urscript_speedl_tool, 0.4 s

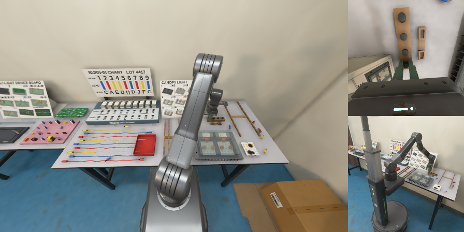R 290 679 659, 0 100 0, 3 0 -100, 14. Base. Head 0 45. Camera 709, 0 71 71, 100 0 0

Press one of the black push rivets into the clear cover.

speedl(in_tool([-0.001, 0.004, -0.004, 0.00, 0.00, 0.00]), a=5)
rq_move(239)
set_base([0.000, 0.000, 0.000])
set_head([0.00, 0.00])
